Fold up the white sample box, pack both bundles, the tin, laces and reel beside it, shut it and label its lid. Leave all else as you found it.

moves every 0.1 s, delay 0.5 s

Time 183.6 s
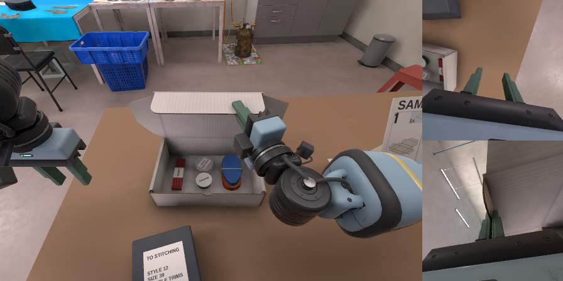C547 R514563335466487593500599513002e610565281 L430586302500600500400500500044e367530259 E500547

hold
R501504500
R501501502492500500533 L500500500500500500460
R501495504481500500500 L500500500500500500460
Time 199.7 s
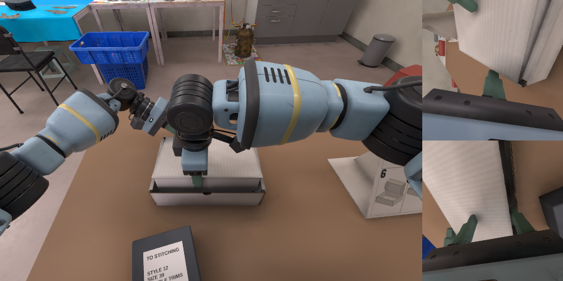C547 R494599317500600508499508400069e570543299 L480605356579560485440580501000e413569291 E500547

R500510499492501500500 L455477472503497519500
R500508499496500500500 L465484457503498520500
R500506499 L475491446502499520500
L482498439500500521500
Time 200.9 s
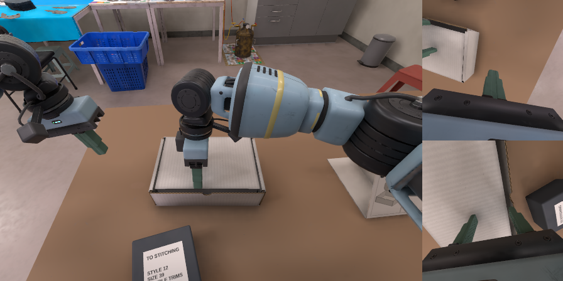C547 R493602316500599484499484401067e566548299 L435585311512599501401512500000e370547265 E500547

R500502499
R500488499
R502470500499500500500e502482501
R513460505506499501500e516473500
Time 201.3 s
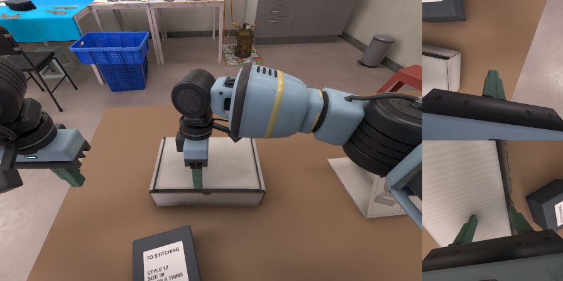C547 R493603316500599484499484401067e566548299 L433586301500600500400500500000e368546263 E500547

R527463510514499501500
R543474517523498501500
R553483523529498501500
R558487525532498501500
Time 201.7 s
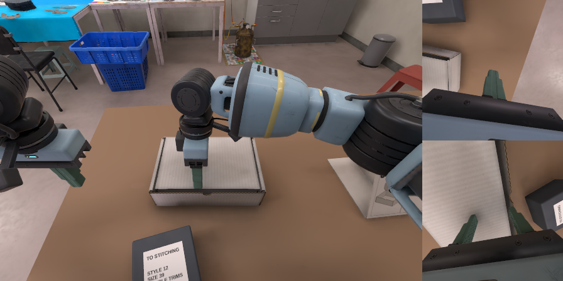C547 R494599316500599483499483401068e567545299 L433586301500600500400500501000e368546263 E500547

R559487525533497501500e566492473
R560488525533497501500
R559488525533498501500
R559489525533498501500 L500501500
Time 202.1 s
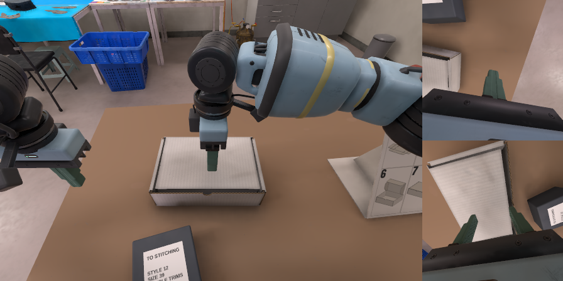C547 R508586322498600510501510400068e587536296 L433586301500600500400500501000e368546263 E500547

R556488523531498501500
R537492514521498500500
R514497505
hold
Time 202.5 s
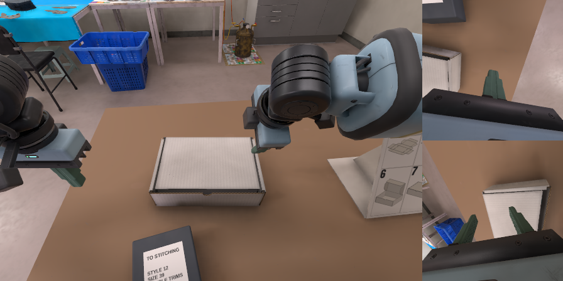C547 R536580334495579561504561421068e614536282 L433586301500600500400500501000e368546263 E500547

R499499502500501500500
R500500501
R500500500
hold
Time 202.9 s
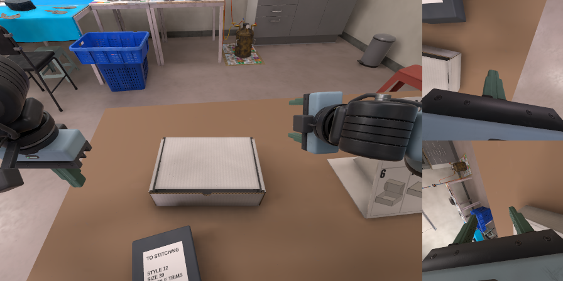C547 R552577340492557582506582443068e628541268 L433586301500600500400500501000e368546263 E500547

B497499505
B490496514
B482493525
B474490535
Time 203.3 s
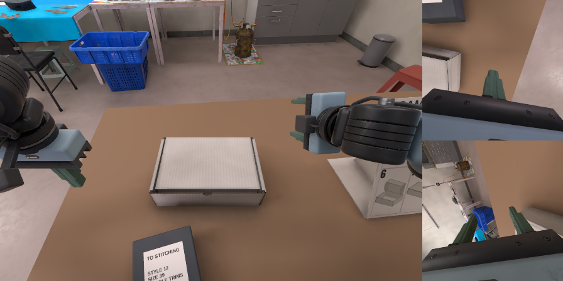C547 R552576340492557582505582443068e628541268 L433586301500600500400500501000e368546263 E500547

B468488545
B462485554
B457482561
B452480567
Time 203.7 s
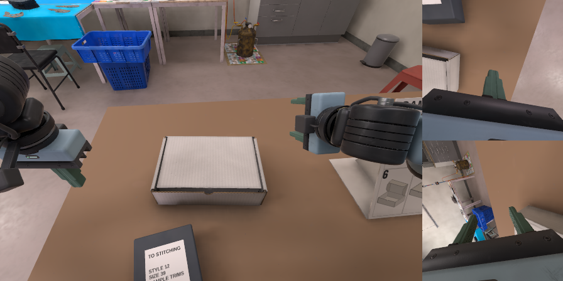C547 R552577340492558581505582443068e628541268 L433586301500600499400500501000e368546259 E500547

B449478573
B446477577
B445476579
B445476579
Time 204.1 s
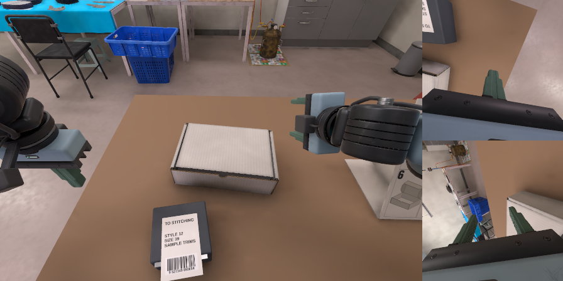C547 R552577340493557582505582443068e629541268 L433586301500600499400500501000e369546262 E500547

B445476578
B447477576
B450478573
B453480567
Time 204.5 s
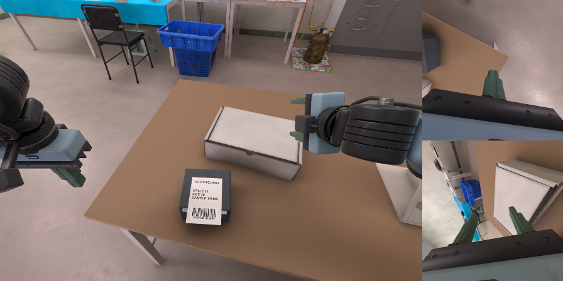C547 R552576340493557582505582443068e627541269 L433586301500600500400500501000e368546255 E500547

B457482560
B463485552
B469488544
B476491535
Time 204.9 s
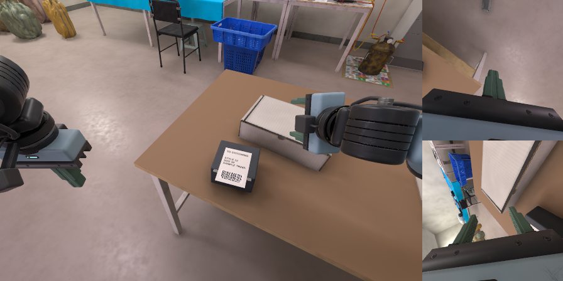C547 R552576340493557582505582443068e628541269 L433586301500600500400500501000e369546263 E500547

B483494524
B491497513
hold
hold
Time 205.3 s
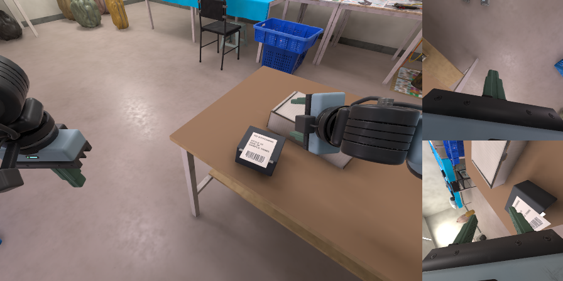C547 R552576340493557582505582443068e628541269 L433586301500600500400500501000e368546260 E500547

hold
hold
hold
R485504485502510499467e479496523
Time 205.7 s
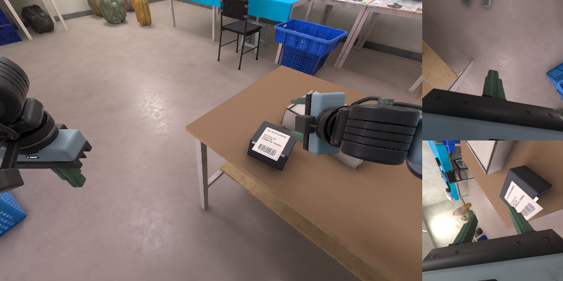C547 R552576340493557582505582443068e628541269 L433586301500600500400500501000e368546263 E500547

R469508470504521499500e452487548
R462507464506525498500e429490558
R464507464507526498500e419504553
R468508468505522499500e416484540
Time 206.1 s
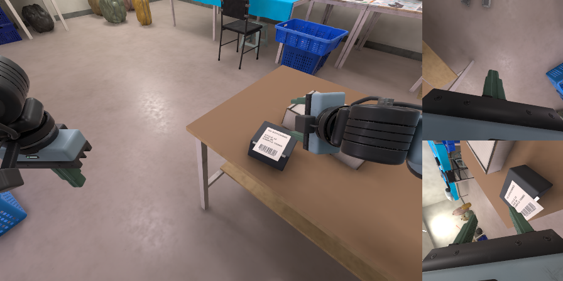C547 R552576340492557582505582443068e628541268 L433586301500600500400500501000e368546263 E500547

R475507475504517499500e421453524 Le500499500
R481506480504515498500e424446511
R483507481504515499500e430461503
R488515489503514499500e443481500
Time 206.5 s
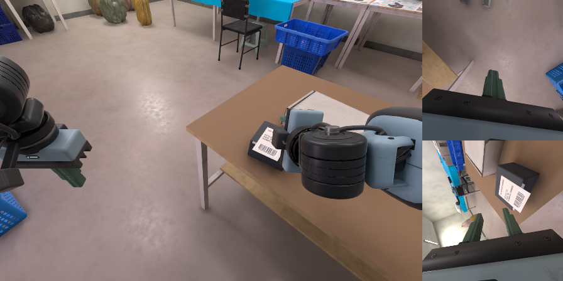C547 R538580327521551584489586451035e603540289 L433586301500600499400500501000e369546263 E500547

R496526500502513499500e458498500
R504530510501508500500e474499499
R510529517e489498499
R509519513
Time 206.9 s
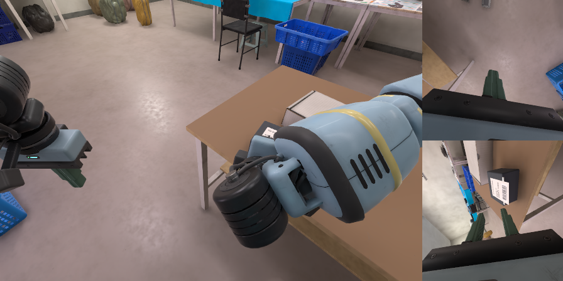C547 R529582317541544579480590460035e570521296 L433586301500600500400500501000e368546263 E500547

R504508505
R500501501500500500500
hold
R500500500
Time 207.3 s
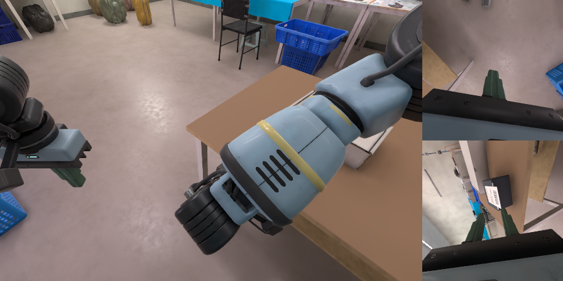C547 R530594320551542575476591466035e557520296 L433586301500600500400500501000e368546263 E500547

R505505507
R511511517
R514514522
R514513521
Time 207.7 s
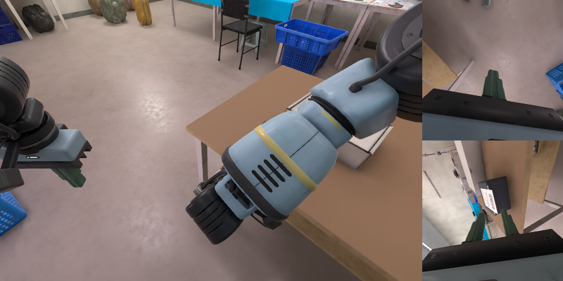C547 R531596322552542575476591466035e557521296 L433586301500600500400500501000e368546263 E500547

R512510518
R510506515e506500500
R509505513
R508504512
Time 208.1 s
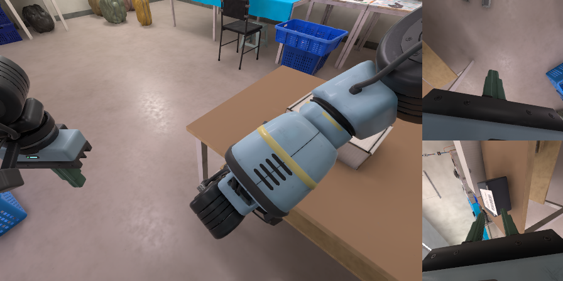C547 R535600328552542575476591465035e560523297 L433586301500600500400500501000e368546263 E500547

R506503508
hold
hold
hold
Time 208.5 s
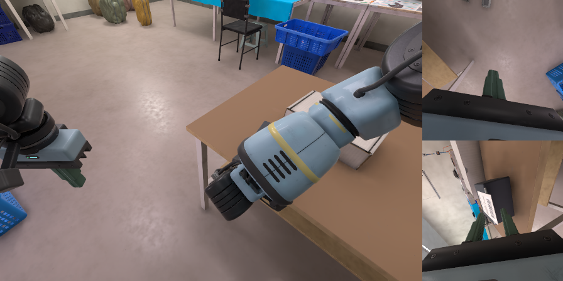C547 R539603334552542575476591465035e564523297 L433586301500600500400500501000e368546263 E500547

R500500500500500500465
hold
hold
hold
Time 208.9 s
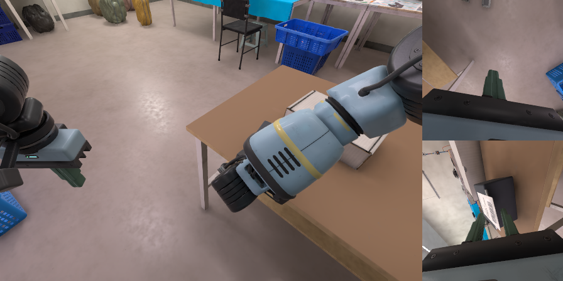C547 R541604337551542575476591465035e565524297 L433586301500600500400500501000e368546263 E500547

hold
hold
R499503499
R498494498
R497483496
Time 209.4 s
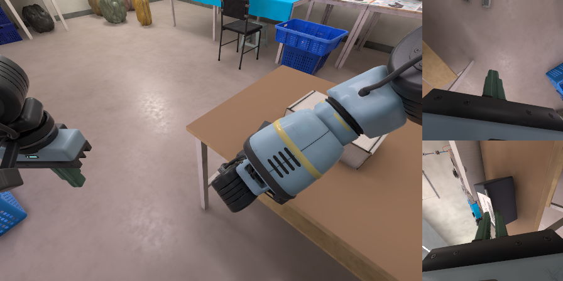C547 R541603337552541575477591466002e565523297 L433586301500600500400500501000e368546263 E500547

R495473493
R495468491e503474492
R492464489
R493462488499497500500
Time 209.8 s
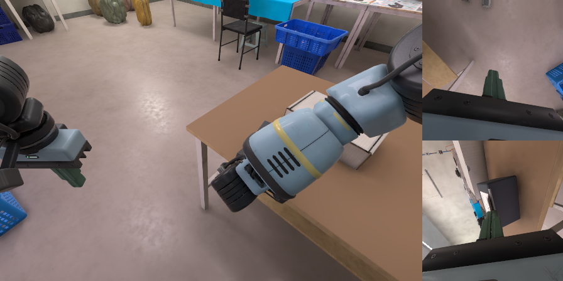C547 R541602337552540575478591466000e565522297 L433586301500600500400500501000e368546263 E500547

R501464492497488501500
R510471499495479502500e555476481
R519484508493473502500e575488476
R525495515493470501500e582495468
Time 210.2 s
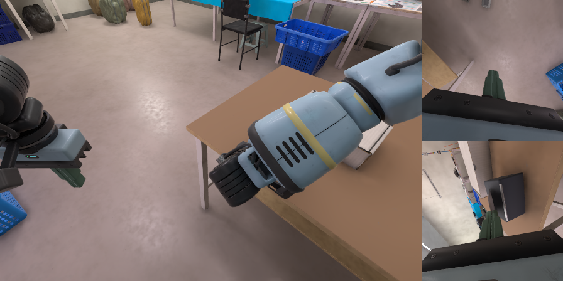C547 R538588333551542575476591465000e567512294 L433586301500600500400500501000e368546263 E500547

R526499517493469501500e580501459
R524499516493469502500e574509454
R517500510495479501500e550512467
hold
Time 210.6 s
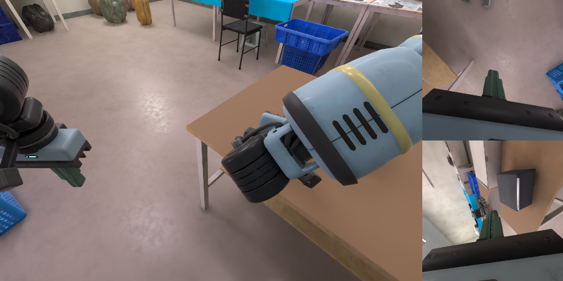C547 R541577332533548582483588456000e588503285 L433586301500600500400500501000e368546263 E500547

R501501502500498500500
hold
hold
hold
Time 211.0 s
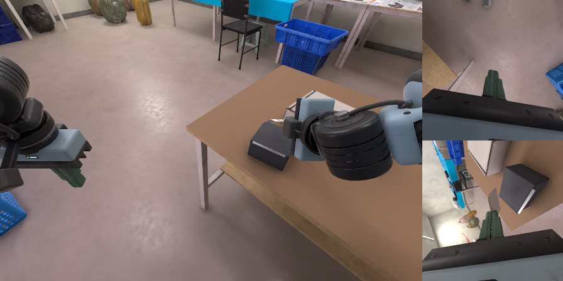C547 R551576338495557582503582443000e616505269 L433586301500600500400500501000e368546263 E500547

R500500500
R507500504500504500500e501505501
R527502514502514499500e509519503
R546504522504523499500e512532505
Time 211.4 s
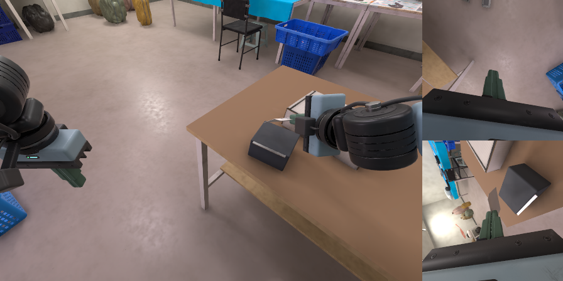C547 R552576339492557582506582443000e618506268 L433586301500600500400500501000e368546263 E500547

R553504525505526499500e512536505
R552504525505526498500e509534506
R552503525504526498500e503530508
R552504525504527498500
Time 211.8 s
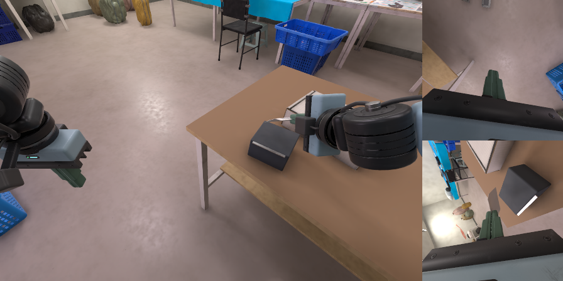C547 R554576340496557582503582443000e620509269 L433586301500600500400500501000e369546263 E500547

R551504524505527498500
R550504524505526498500
R550504525504525498500e484506516
R542503521504522499500
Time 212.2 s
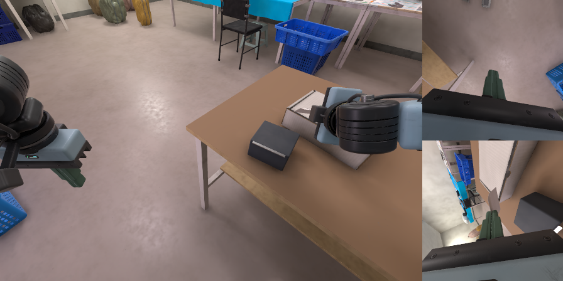C547 R576578351529551581485586451000e623524271 L433586301500600500400500501000e368546263 E500547

R522500511503512499500
R506499503
hold
hold
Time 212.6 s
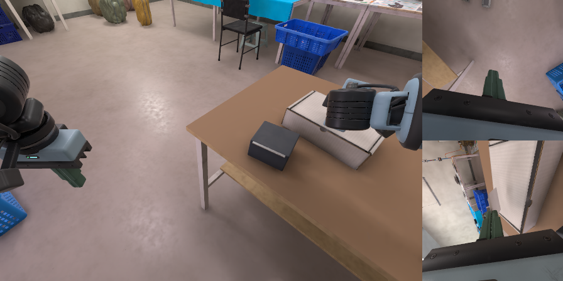C547 R602580363563544564470590468000e618528277 L433586301500600500400500501000e368546263 E500547

R499500501
R499501501
R499510502
R500521503
